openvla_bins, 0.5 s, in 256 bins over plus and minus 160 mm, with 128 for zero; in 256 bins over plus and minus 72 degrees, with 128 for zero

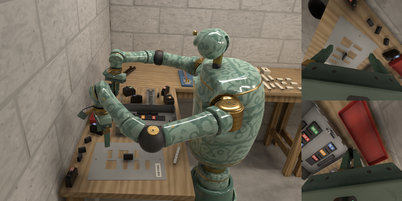R -207 -45 1475, -8 92 38, -94 -20 28, 11. L -203 151 1082, -4 88 47, -43 -44 79, 110. Base. Camera 1661, 4 -88 -47

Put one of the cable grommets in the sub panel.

145 167 107 132 103 114 0 128 128 128 128 128 128 255 128 128 128
